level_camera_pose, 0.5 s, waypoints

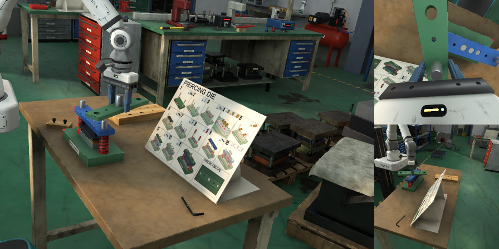R -174 455 1247, 0 100 0, -84 0 55, 56. Base. Camera 652, 4 37 93, 99 -11 0
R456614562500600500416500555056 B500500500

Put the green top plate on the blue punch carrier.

R444612569500600500401500488046
